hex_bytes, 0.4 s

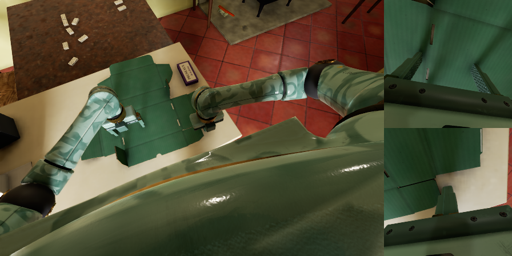R 56 611 256, 6 100 2, 94 -6 34, 0. L -255 613 255, 0 100 1, 94 0 35, 100. Base. Camera 628, 0 92 39, 100 0 0

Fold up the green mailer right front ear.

7FE79D8467F8806801FFF80080080080080080017E7FF7FE7FD
